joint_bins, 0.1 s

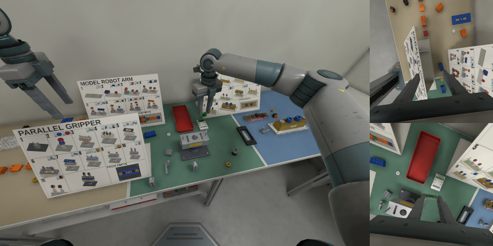R joints 90 25 -86 90 -91 93 39, 652 -98 156, 0 0 -100, 43 -90 0, 39. L joints 114 70 -92 110 -75 106 -36, 501 439 307, 0 0 -100, 98 21 0, 76. Torso joints 723. Base. Head 0 46. Camera 136 2 607, 69 0 -72, 0 -100 0

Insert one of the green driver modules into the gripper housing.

130 126 130 136 131 131 106 58 128 128 128 128 128 128 128 151 128 128 128 128 128 128
